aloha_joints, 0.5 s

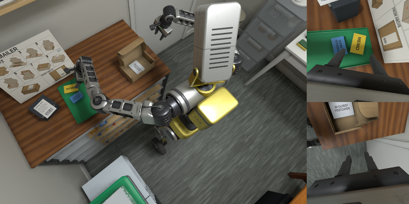R joints 77 31 -62 99 68 -103 -37, 501 -120 1078, 26 3 -97, 96 11 26, 40. L joints 71 43 -76 58 43 -82 89, 594 469 950, 20 53 -82, 94 -35 0, 74. Torso joints 473. Base. Camera -73 398 1921, 25 -24 -94, -59 -80 5
[1.248, 0.747, -1.330, 1.018, 0.750, -1.425, 1.548, 0.67, 1.339, 0.534, -1.085, 1.720, 1.194, -1.802, -0.650, 0.36, 0.473, 0.000, 0.000, 0.000]

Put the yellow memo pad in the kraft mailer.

[1.234, 0.746, -1.326, 0.973, 0.745, -1.377, 1.521, 0.67, 1.338, 0.534, -1.085, 1.720, 1.194, -1.801, -0.650, 0.36, 0.473, 0.000, 0.000, 0.000]
